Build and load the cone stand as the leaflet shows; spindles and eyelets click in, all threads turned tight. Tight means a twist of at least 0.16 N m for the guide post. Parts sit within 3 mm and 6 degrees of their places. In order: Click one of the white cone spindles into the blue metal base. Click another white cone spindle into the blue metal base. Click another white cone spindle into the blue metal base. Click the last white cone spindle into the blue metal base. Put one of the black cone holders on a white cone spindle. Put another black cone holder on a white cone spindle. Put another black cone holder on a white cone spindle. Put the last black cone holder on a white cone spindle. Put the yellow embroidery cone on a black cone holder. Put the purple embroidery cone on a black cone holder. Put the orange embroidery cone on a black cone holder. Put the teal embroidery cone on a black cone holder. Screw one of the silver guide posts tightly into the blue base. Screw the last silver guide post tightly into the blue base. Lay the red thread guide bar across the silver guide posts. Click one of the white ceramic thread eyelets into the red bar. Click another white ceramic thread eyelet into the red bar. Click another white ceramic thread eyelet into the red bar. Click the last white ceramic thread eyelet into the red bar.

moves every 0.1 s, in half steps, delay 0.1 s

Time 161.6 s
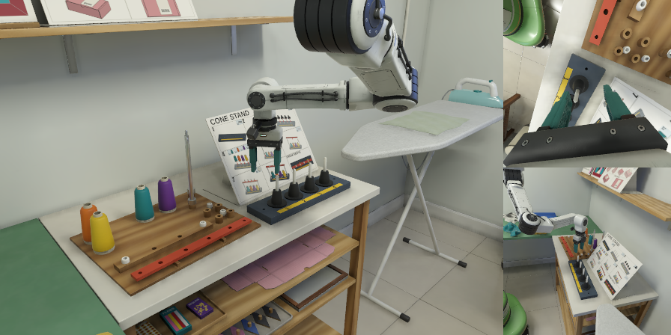C522 R507614521500600500403500523059e583546479

R399496460500490500500e435508535
R399498458500490500500e430510531
R399498456500490502500e426512527
R401500456500488502500
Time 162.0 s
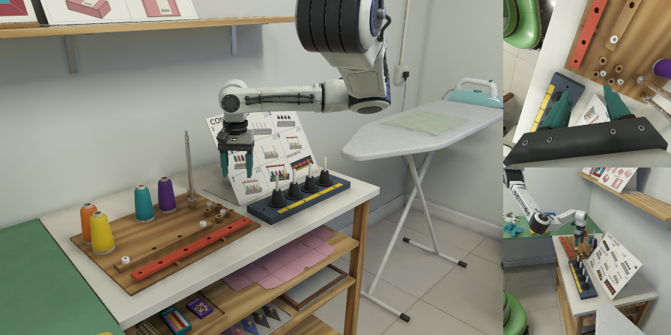C522 R486613512500600500401500516059e569548485

R401500456500488500500
R401502456500490500500
R401502454500490500500e414508517
R403504453500490500500e412504513
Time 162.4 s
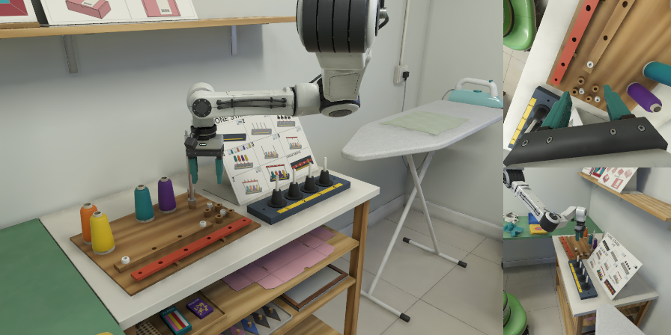C522 R465613503500600500400500508059e552551490

R403504453500488500500e410502509
R403502453500488502500e408502503
R403502453500490502500e408500499
R401502456500490502500e404498495
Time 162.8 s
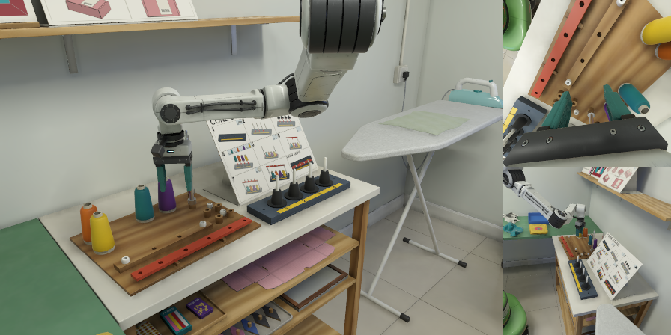C522 R445614493500600500400500500059e533551492

R399502458500490500500e400494490
R399500460500490500500e400490486
R399500460500488502500e400488480
R401500464500490502500e404486475
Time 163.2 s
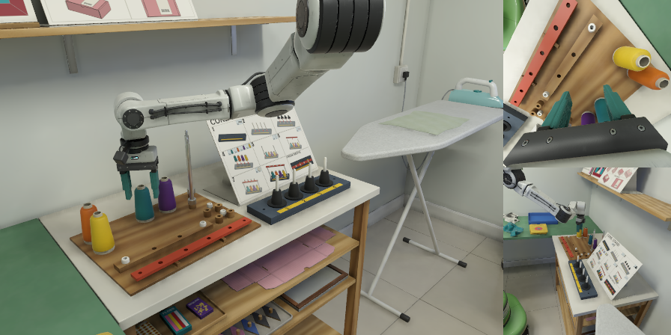C522 R422615483501600500400500492059e507549488

R407502465500490502500e406484471
R418502469e418484469
R432502475
R452504481
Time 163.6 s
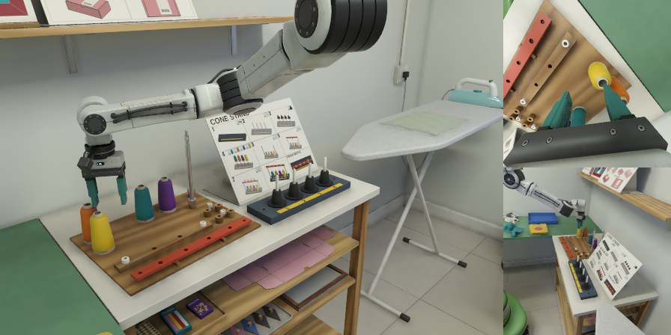C522 R406615477500600500401500487059e493547483

R470506488500498500500
R484502494
R492500498
R496500498
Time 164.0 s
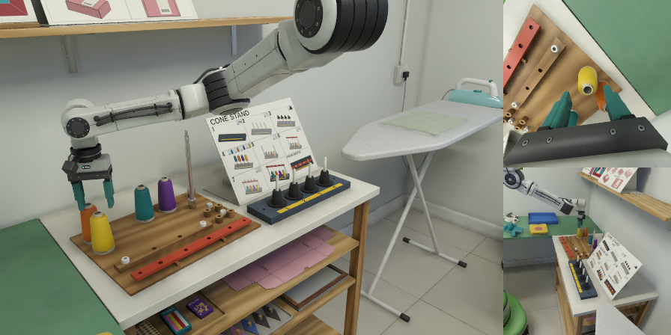C522 R400616474500600500401500486059e485545479

hold
hold
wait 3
R502516500
R504532500
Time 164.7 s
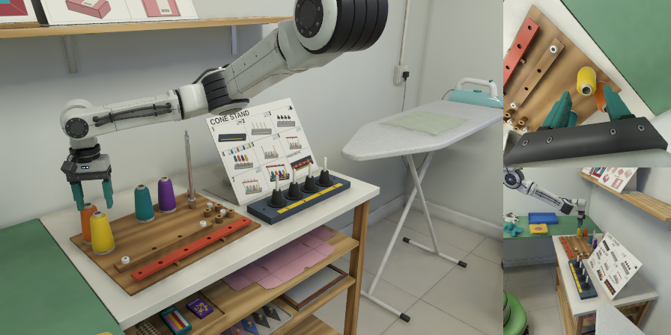C522 R400616474500600500401500486059e485546478

R504546498
R500548498
R500546498e494512486
R500534500
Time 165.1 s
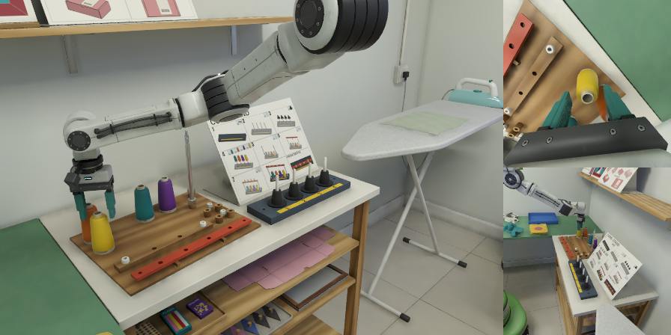C522 R400625474500600500401500486059e485549476

R500518502
R500506500
hold
R500498500500500500482
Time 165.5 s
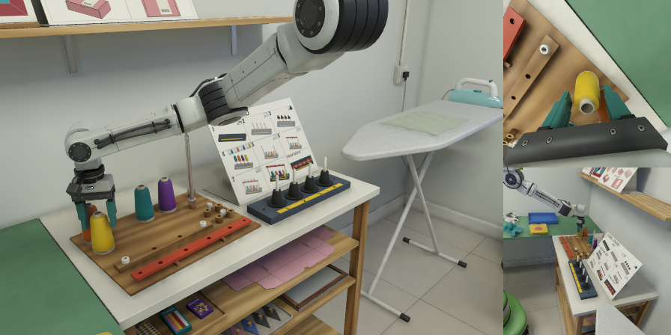C522 R400629474500600500401500486059e484550475

hold
hold
hold
hold
hold
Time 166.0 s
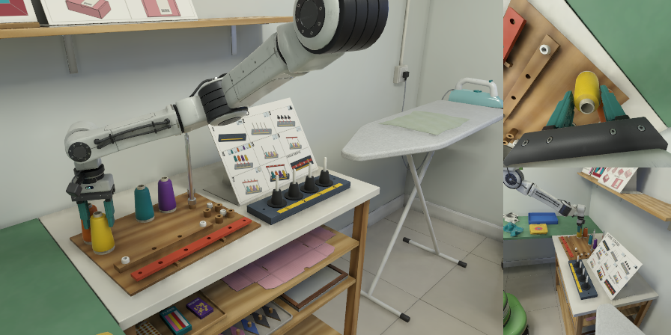C522 R400629474500600500401500486046e484550474

hold
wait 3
R506484502
R512470504
R522466510
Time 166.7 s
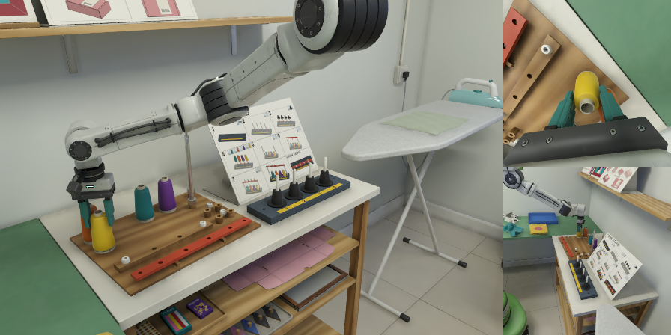C522 R401627475500600500401500486046e485550476

R536476513
R558480523
R578478531e581504543
R593476537e595502545
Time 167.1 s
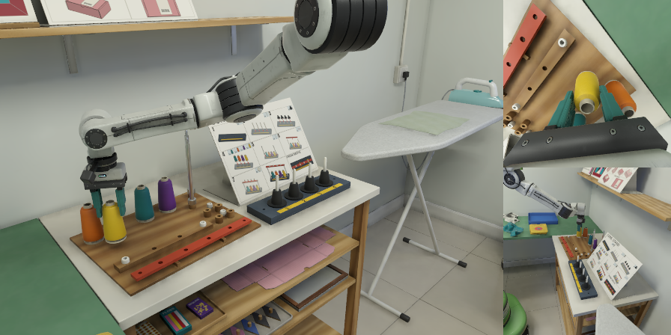C522 R412622479500600500401500486046e498551483

R601476538e601502538
R603476538e604502530
R605476540e604500524
R605478540e602494520
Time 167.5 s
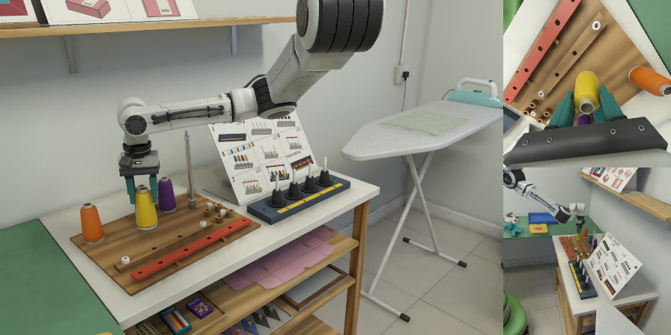C522 R433617487500600500401500486046e519551490

R603476542e600490516
R601476544e598488510
R601476546e598486504
R601476548e594482501
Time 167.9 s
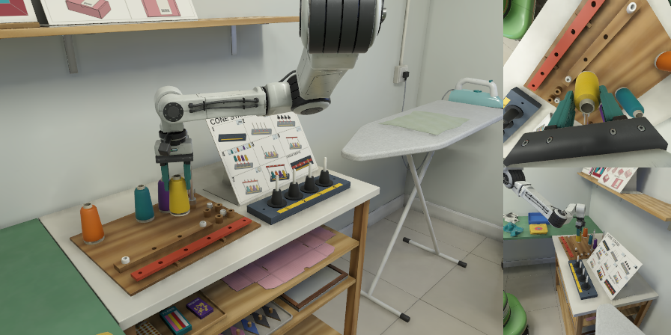C522 R454612497500600500401500486046e540549493

R599474550e590476499
R595474553e586474495
R593474555e582474491
R593472559e576470491
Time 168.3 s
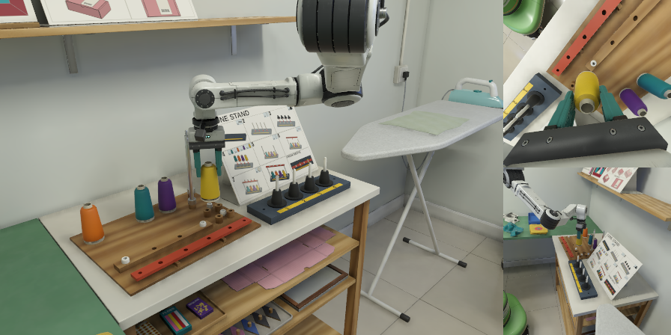C522 R471608506500600500401500486046e554545492

R591472563e570470489
R589472565e562468489
R589474565e558470487
R589474565e556470485
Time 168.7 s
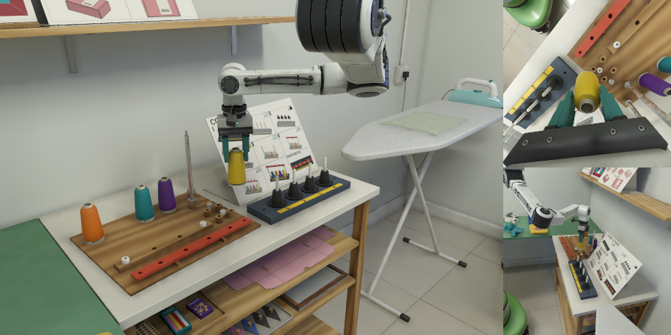C522 R490602519500600500401500486046e569539490

R591478563e552472483
R593482561e548474481
R593484559e544476481
R595486559e540478481
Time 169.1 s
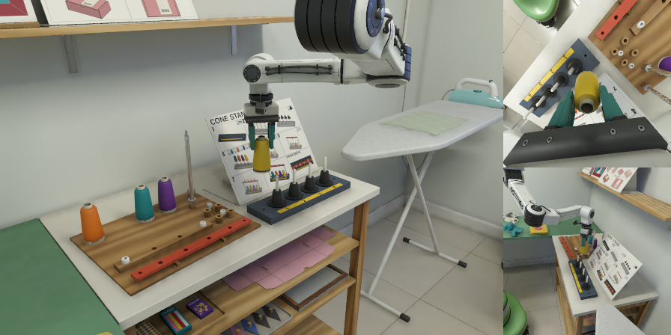C522 R509598532500600500401500486046e580533487

R597490559e536482481
R597492557e532480484
R597494555e526480488
R599494554e522484488
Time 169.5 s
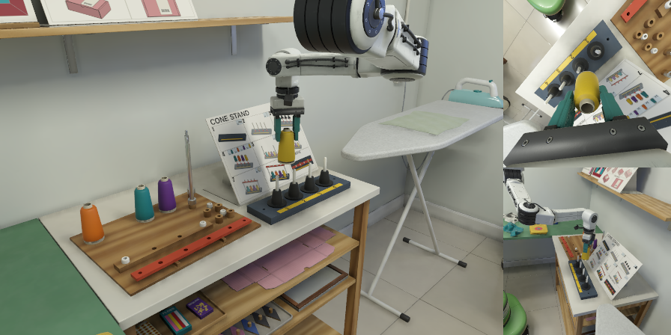C522 R529596545500600500401500486046e587529483

R599496552e516486492
R595498551e510488496
R589500547e506490498
R575504541e500492502
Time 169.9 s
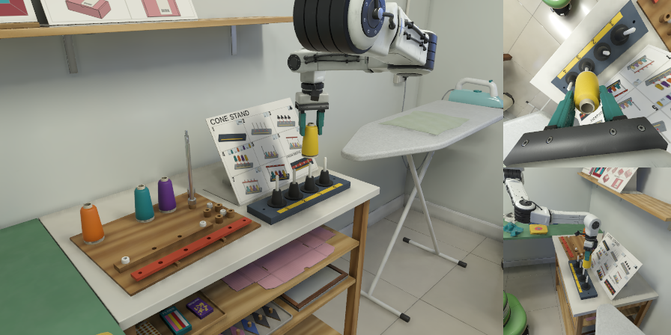C522 R549596556500600499401500486046e591526482

R561506533
R538506521
R522504512
R510504506
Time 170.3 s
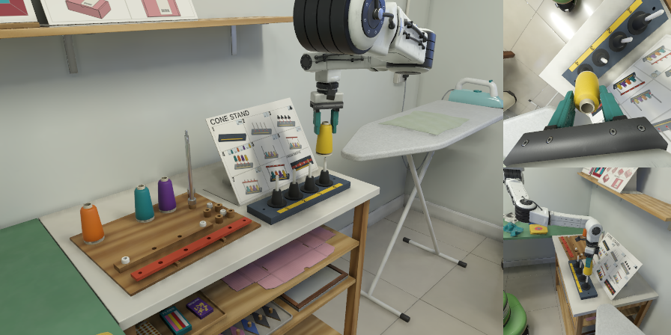C522 R560597562500600500401500486046e590526482

R506502504
hold
hold
hold
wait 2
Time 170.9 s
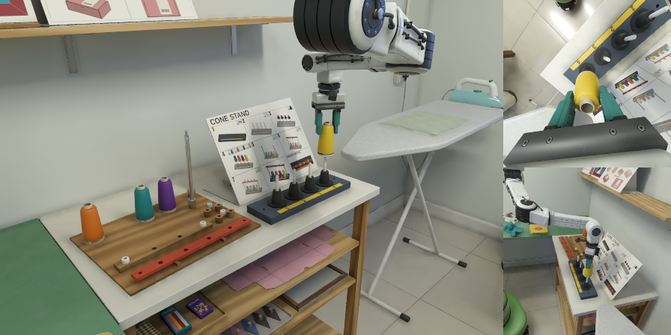C522 R561598562500600500401500486046e590526483

R502514498
R502530498
R500550498
R498562500
R500570500e480534502
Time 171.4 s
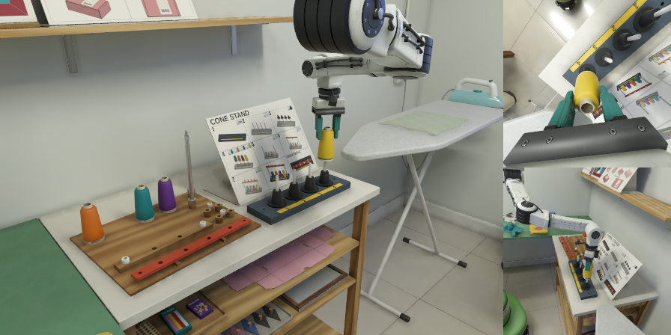C522 R561605562500600500401500486046e588531482

R500568500e480530502
R502560500e482526502
R500550500e484522498
R500538500
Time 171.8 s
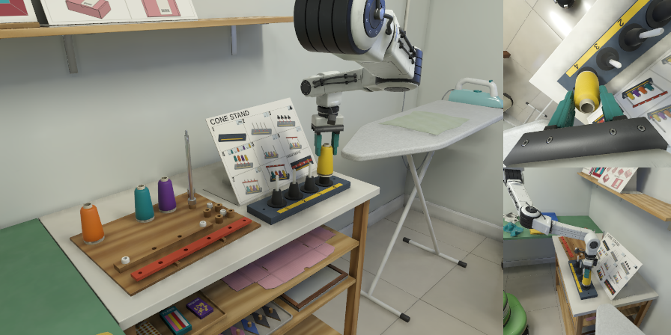C522 R561619562500600500401500486046e583537483

R500528498
R500516500
hold
hold
